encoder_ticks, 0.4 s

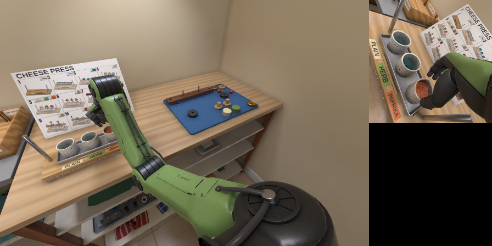R joints 53 -11 91 -107 -25, 643 -61 969, 7 -13 -99, 88 48 0, 54, tips 15 12 125, 24 82 126, 7 81 126, -10 40 65. Torso joints 588. Base. Head -38 41. Camera 117 -52 1352, 59 -46 -66, -61 -79 0
2647,1922,3084,834,1767,54,15,12,125,24,82,126,7,81,126,-10,40,65,588,0,0,2048,1617,2518

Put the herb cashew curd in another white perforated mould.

2676,1965,3186,792,1893,55,15,12,125,24,82,126,7,81,126,-10,41,65,588,0,0,2048,1619,2518
